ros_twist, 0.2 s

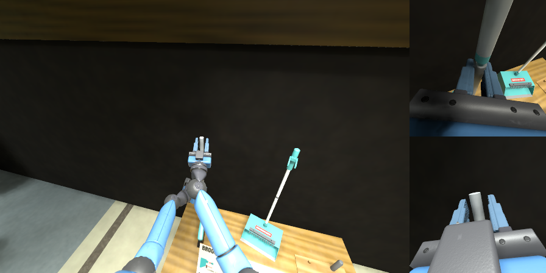R 715 14 783, 95 -8 31, -8 -100 0, 37. L 715 13 444, 66 -65 -37, -70 -71 0, 18. Base. Head 0 34. Camera 119 0 1221, 82 0 -57, 0 -100 0

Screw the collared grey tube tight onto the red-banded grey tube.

right_twist: {linear: {x: 0.012, y: -0.003, z: 0.004}, angular: {x: 0.08, y: 0.70, z: -0.01}}
right_gripper: {position: 0.037}
left_twist: {linear: {x: 0.000, y: 0.000, z: 0.000}, angular: {x: 0.00, y: 0.00, z: 0.00}}
left_gripper: {position: 0.000}
cmd_vel: {linear: {x: 0.000, y: 0.000}, angular: {z: 0.00}}
head: {pan: 0.00, tilt: 0.00}
